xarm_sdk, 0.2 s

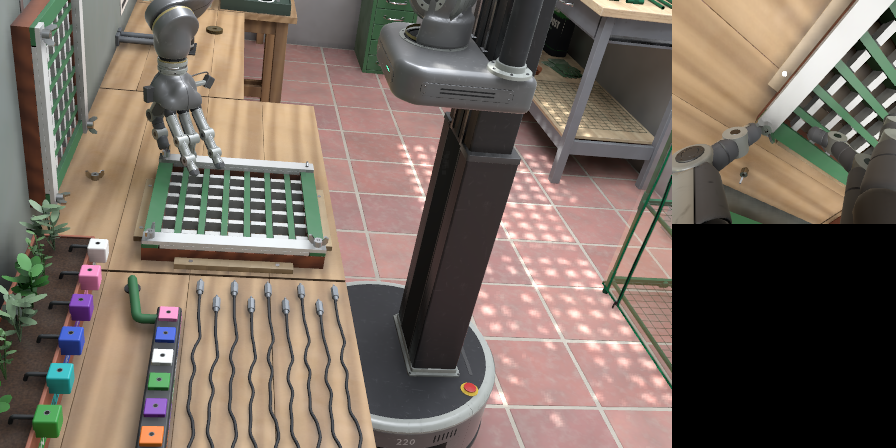R 593 56 852, -3 4 -100, -60 80 5, 62, tips 0 -42 170, 30 125 157, 0 43 173, -30 123 159. Base. Camera 484 1468 1600, -16 -83 -54, -99 10 13
arm.set_servo_cartesian([592.9, 56.2, 851.9, 177.0, 0.2, -142.9])
arm.set_gripper_position(345)
arm.move_thumb(0.0, -42.0, 169.7)
arm.move_index(30.3, 124.6, 157.1)
arm.move_middle(0.0, 43.2, 172.6)
arm.move_ring(-30.3, 122.9, 158.7)
base.move(0.0, 0.0, 0.0)

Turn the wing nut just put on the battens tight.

arm.set_servo_cartesian([565.3, 61.3, 850.8, 177.0, 0.2, -141.9])
arm.set_gripper_position(361)
arm.move_thumb(0.0, -44.7, 169.9)
arm.move_index(30.3, 124.8, 157.3)
arm.move_middle(0.0, 43.5, 173.1)
arm.move_ring(-30.3, 125.5, 156.1)
base.move(-0.1, 0.0, 0.0)
